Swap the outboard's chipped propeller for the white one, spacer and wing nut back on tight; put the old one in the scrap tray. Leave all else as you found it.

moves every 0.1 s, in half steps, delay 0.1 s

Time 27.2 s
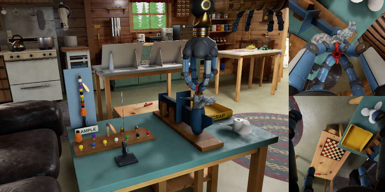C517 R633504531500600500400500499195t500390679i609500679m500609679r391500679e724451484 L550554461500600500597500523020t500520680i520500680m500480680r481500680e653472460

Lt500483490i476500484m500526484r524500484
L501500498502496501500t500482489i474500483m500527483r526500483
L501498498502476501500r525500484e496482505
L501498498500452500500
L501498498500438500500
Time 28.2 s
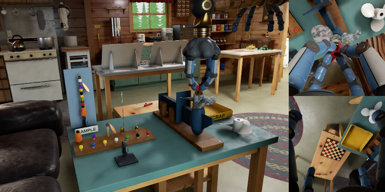C517 R633504531500600500400500499195t500390679i609500679m500609679r391500679e724451484 L550554461500600500575500566016t500518678i520502679m504482678r484498678e652465462

Lt501483490i474496484m496526484r523504485
Lt501483490i476499485m501526484r525501484
Li478501486m503526484r526499484
hold
L501500496
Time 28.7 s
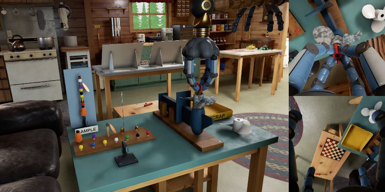C517 R633504531500600500400500499195t500390679i609500679m500609679r391500679e725451484 L550554461500600500575500567016t500518678i517498678m497482679r481502678e652465462

L501500498500498500500
L501500496500496500500i477501486m502526484r526498484
L501500496500480500500
L501500496500456500500
L501500496500432500500
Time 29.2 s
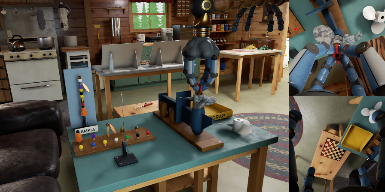C517 R633504531500600500400500499195t500390679i609500679m500609679r391500679e725451484 L550554461500600500566500575017t500518678i518499678m499482679r481501678e652464462

L501500498500412500500
L501500498500404500500e488460511
L501498496500402500500
L501498498500402500500
L501500498500404500500e491464508
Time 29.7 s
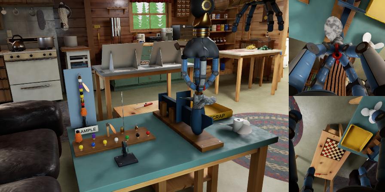C517 R633504531500600500400500499195t500390679i609500679m500609679r391500679e724452484 L550554461500600500486500599017t500518678i518500678m499482679r481501678e649453465

L501498498500416500500
L501498498500430500500
L501496498500458500500i477501485m502526484r526498484
L501490498500486500500
L501488498
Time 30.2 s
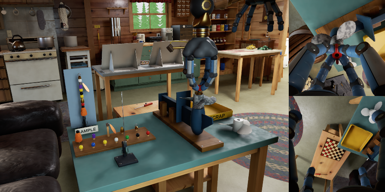C517 R633504531500600500400500499195t500390679i609500679m500609679r391500679e725451484 L550553461500600500431500572017t500518678i518500678m499482679r481501678e647447466

L501488498
L499488497
L499488497
L501488496
L501488496
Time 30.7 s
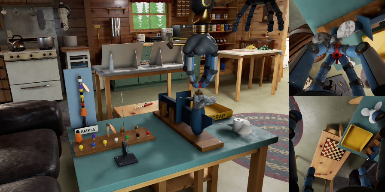C517 R633504531500600500400500499195t500390679i609500679m500609679r391500679e725451484 L550550461500600500431500572017t500518678i518500678m500482679r482500678e648445466

L501488498
L499490497
L499492497
hold
hold
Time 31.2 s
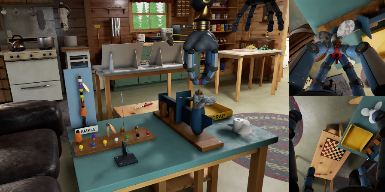C517 R633504531500600500400500499195t500390679i609500679m500609679r391500679e725451484 L550548461500600500431500572017t500518678i518500678m500482679r482500678e648444466

hold
L491500490500512500500
L478498484500526500500e483508513
L464498475500530500500
L450498466500530500500
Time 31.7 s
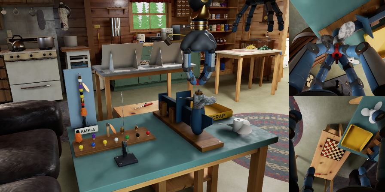C517 R633504531500600500400500499195t500390679i609500679m500609679r391500679e725451484 L545548458500600500443500582017t500518678i518500678m500482679r482500678e644446468

L434500457500530500500
L424502451500530500500
L421512448500530500500
L422524448500528500500e404540533
L429542453500528500500
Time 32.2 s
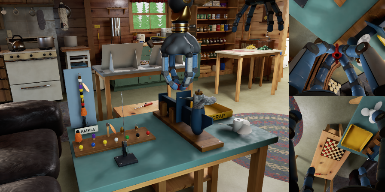C517 R633504531500600500400500499195t500390679i609500679m500609679r391500679e725451484 L525551445501600499469501595017t500518678i518500678m500482679r482500678e620455478

L438556458502530501500
L454572468501530503500
L468582476501530503500i476499485m500526484r525500484
L484590486499530502500
L494592492499530502500
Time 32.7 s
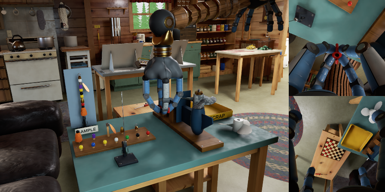C517 R633504531500600500400500499195t500390679i609500679m500609679r391500679e725451484 L513572437501600499498501600017t500518678i518500678m500482679r482500678e604476479

L501590496501530503500
L503584499502528501500e506560481
L503572499502516501500e503546484
L503560499e502534488
L504550499e501526490
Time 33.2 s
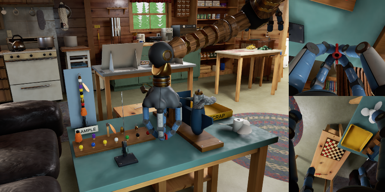C517 R633504531500600500400500499195t500390679i609500679m500609679r391500679e725452484 L513595437501600500516500599017t500518678i518500678m500482679r482500678e604492474

L503540499e501520492
L503530499e500516494
L501526498e502514494
L501520496e502512494
L503512499e501506496
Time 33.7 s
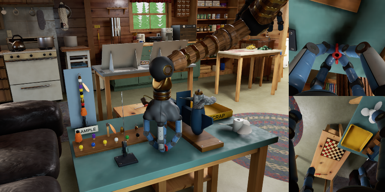C517 R633504531500600500400500499195t500390679i609500679m500609679r391500679e724451484 L513604437500600500516500599017t500518678i518500678m500482679r482500678e603497472

L503506499e503502499
L501504498t500487493i482499489m500520489r519500489e503502499
L501502498t500496498i493500497m500507497r507500497e503502499
L501502498t500501500i501500500m500499500r499500500e502500501
L501502498500502500500t500501500i501500500r499500500
